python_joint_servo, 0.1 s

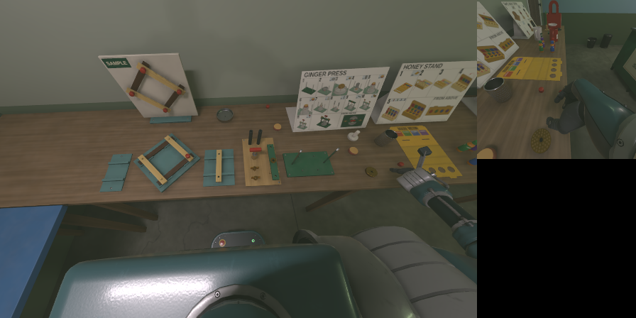R joints -36 66 11 77 14 -40 140, 348 -722 90, 56 -15 -81, -25 -97 0, 21, tips 15 22 125, 15 72 125, 7 43 74, -10 40 66, -21 39 59. Torso joints 824. Base. Head -4 62. Camera 115 -11 726, 47 -2 -88, -6 -100 0
arm.servo_j([-0.629, 1.155, 0.198, 1.348, 0.238, -0.705, 2.442])
arm.gripper.move(0.021)
arm.move_thumb(0.015, 0.022, 0.125)
arm.move_index(0.015, 0.072, 0.125)
arm.move_middle(0.007, 0.043, 0.074)
arm.move_ring(-0.010, 0.040, 0.066)
arm.move_little(-0.021, 0.039, 0.059)
torso.move(0.824)
base.move(0.000, 0.000, 0.000)
head.move(-0.062, 1.082)

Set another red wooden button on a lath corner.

arm.servo_j([-0.505, 1.152, 0.086, 1.225, 0.238, -0.647, 2.431])
arm.move_middle(0.007, 0.043, 0.073)
torso.move(0.823)
